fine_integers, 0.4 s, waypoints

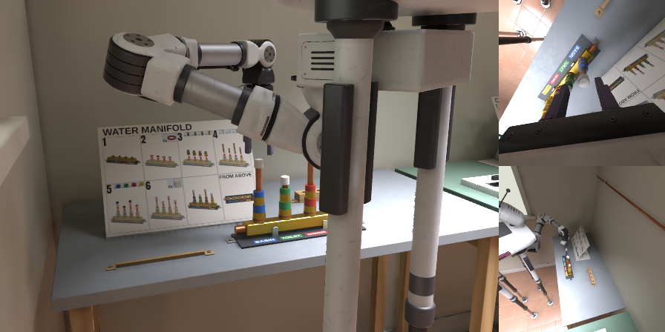R 529 -153 1050, 1 0 -100, 93 37 1, 45. Base. Camera -209 717 1292, 64 -73 -24, -75 -66 -2
52919,-15259,105006,17622,25921,37,4515,0,0,0

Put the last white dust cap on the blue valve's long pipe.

47041,-12120,111572,17633,25936,39,4515,5,-4,1
